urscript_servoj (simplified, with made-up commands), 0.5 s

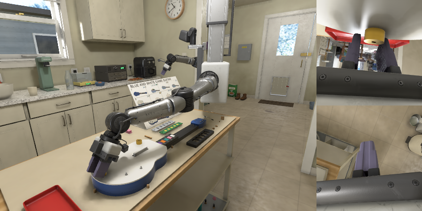R joints 135 72 -116 121 88 -76 -138, 479 -361 271, 52 2 -85, 10 -99 4, 0. L joints 73 76 -75 29 77 -52 21, 392 945 78, 25 53 -81, -90 43 1, 30. Torso joints 271. Base. Camera 55 1364 436, 26 -93 -27, -96 -26 -3
right: servoj([2.3579, 1.2497, -2.0214, 2.1113, 1.5314, -1.3290, -2.4013])
right: rq_move(255)
left: servoj([1.2740, 1.3338, -1.3118, 0.5098, 1.3414, -0.9004, 0.3729])
left: rq_move(175)
set_torso([0.271])
set_base([0.000, 0.000, 0.0000])

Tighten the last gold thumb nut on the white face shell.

right: servoj([2.3576, 1.2486, -2.0212, 2.1087, 1.5315, -1.3282, -2.4028])
left: servoj([1.2167, 1.4586, -1.3312, 0.7695, 1.3029, -0.9047, 0.5592])
left: rq_move(176)
set_base([0.000, 0.000, -0.0001])
